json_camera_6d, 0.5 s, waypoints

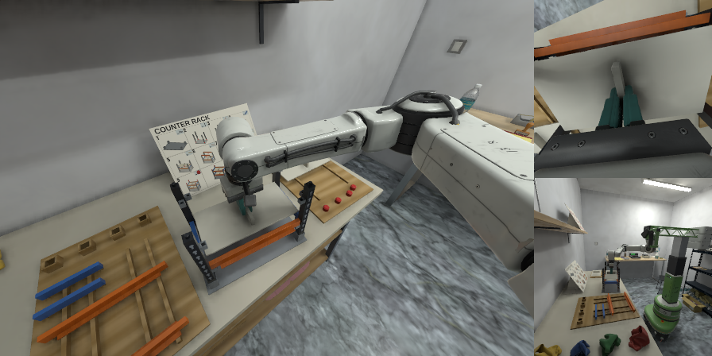R -62 86 524, 1 73 68, -88 33 -35, 9. Base. Head -37 43. Camera 592, 0 -73 -68
{"arm": {"position": [-0.062, 0.086, 0.524], "rotation": [0.483, 0.598, -0.640, -0.876, 0.334, -0.349], "gripper": 0.009}, "base": [0.000, 0.000, 0.000], "head": [-0.649, 0.750]}

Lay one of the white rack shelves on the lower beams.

{"arm": {"position": [-0.062, 0.114, 0.550], "rotation": [0.483, 0.598, -0.639, -0.876, 0.333, -0.350], "gripper": 0.000}, "base": [0.000, 0.000, 0.000], "head": [-0.650, 0.747]}
